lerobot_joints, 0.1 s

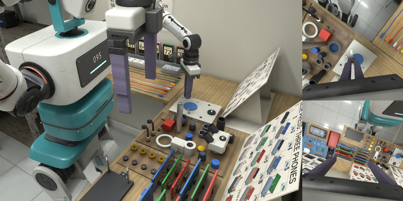R joints 157 35 -125 88 -39 103 -137, 383 -217 1256, 0 0 -100, 0 100 0, 128. L joints 112 72 -121 116 92 -78 75, 387 344 904, -1 -1 -100, -53 85 0, 10. Torso joints 365. Base. Camera 551 -603 1503, -29 78 -55, 94 33 -2
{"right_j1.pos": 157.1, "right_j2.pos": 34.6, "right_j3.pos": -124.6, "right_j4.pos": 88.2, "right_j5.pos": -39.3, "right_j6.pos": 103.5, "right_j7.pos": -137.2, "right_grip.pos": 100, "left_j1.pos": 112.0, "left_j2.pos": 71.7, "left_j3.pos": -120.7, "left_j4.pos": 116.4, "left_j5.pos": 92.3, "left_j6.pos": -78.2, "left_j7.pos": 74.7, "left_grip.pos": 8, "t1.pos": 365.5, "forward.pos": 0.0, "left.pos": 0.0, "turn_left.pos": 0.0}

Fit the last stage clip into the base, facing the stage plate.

{"right_j1.pos": 157.1, "right_j2.pos": 34.6, "right_j3.pos": -124.6, "right_j4.pos": 88.2, "right_j5.pos": -39.3, "right_j6.pos": 103.5, "right_j7.pos": -137.2, "right_grip.pos": 100, "left_j1.pos": 109.2, "left_j2.pos": 73.2, "left_j3.pos": -120.5, "left_j4.pos": 106.9, "left_j5.pos": 91.7, "left_j6.pos": -77.0, "left_j7.pos": 75.2, "left_grip.pos": 0, "t1.pos": 365.7, "forward.pos": -0.1, "left.pos": 0.0, "turn_left.pos": 0.0}
